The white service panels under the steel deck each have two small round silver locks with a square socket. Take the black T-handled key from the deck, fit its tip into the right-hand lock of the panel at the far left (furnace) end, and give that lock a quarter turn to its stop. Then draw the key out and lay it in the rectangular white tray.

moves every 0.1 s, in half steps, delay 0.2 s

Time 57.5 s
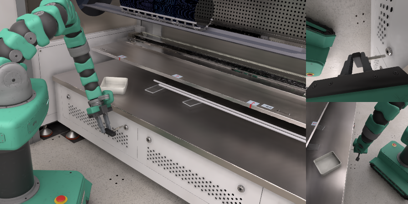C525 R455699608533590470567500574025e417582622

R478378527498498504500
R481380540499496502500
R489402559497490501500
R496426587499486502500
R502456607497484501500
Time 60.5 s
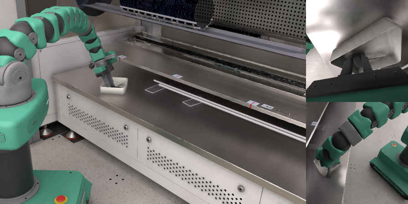C525 R454676678539590483539501592025e418579643

hold
R500498500500500500513
hold
hold
hold
hold
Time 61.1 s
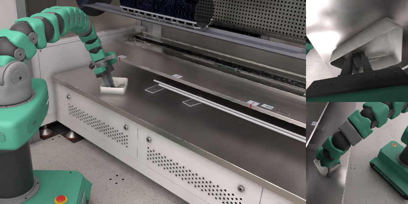C525 R454676678538591483539501592033e418579643

R500496500
R500486500
R500468500
R500444500
R498420499
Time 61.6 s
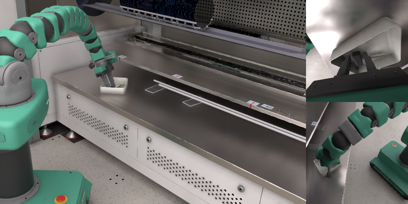C525 R454675678538591483539500592038e418578642

R492406494
R484400483
R474414470
R470428466
R473454469
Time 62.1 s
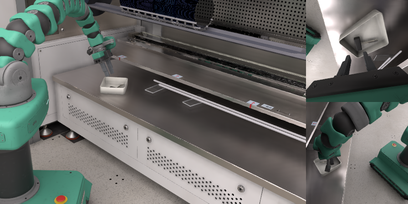C525 R452653676539591484539500592038e415560640

R485474481
R494490490
hold
hold
R500498500
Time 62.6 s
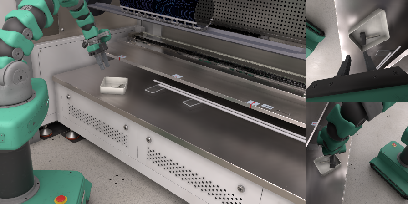C525 R447645671539591484539500592038e408547635

hold
hold
hold
hold
hold
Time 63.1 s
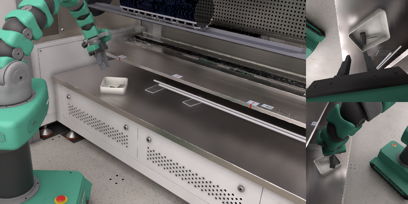C525 R447645671538591483539500592038e408548636

hold
hold
hold
hold
hold
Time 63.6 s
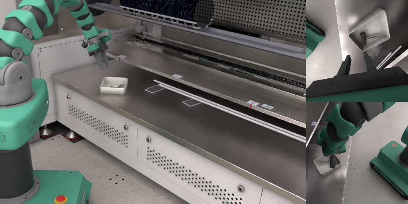C525 R447645671538591483539501592038e408548636

done
